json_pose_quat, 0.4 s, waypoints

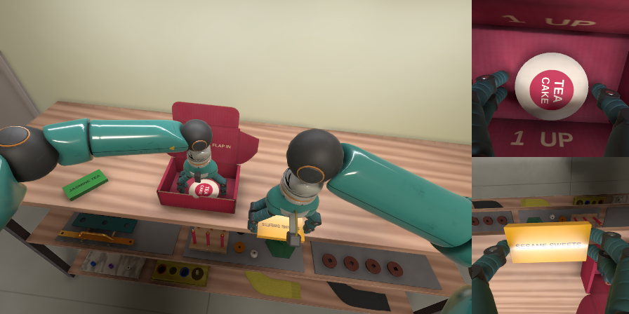R 426 -210 141, 11 0 -99, 0 100 0, 94, tips 0 -59 146, 12 53 146, -12 53 147. L 591 -8 20, 12 0 -99, -1 -100 0, 107, tips 0 62 145, 12 -60 147, -12 -64 146. Base. Camera 174 -112 578, 71 2 -70, 9 -99 6
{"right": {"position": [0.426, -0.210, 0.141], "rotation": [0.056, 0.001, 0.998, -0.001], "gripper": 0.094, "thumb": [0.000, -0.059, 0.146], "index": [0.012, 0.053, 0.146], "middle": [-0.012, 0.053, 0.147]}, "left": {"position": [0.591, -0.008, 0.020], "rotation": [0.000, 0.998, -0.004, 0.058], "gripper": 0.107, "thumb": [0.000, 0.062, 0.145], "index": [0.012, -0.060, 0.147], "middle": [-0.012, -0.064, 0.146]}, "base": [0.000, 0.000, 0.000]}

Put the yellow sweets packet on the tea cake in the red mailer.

{"right": {"position": [0.427, -0.209, 0.142], "rotation": [0.056, 0.000, 0.998, -0.004], "gripper": 0.080, "thumb": [0.000, -0.048, 0.147], "index": [0.012, 0.046, 0.147], "middle": [-0.012, 0.045, 0.147]}, "left": {"position": [0.591, -0.008, 0.055], "rotation": [0.000, 0.999, -0.001, 0.054], "gripper": 0.105, "middle": [-0.012, -0.061, 0.146]}, "base": [-0.001, 0.000, 0.000]}
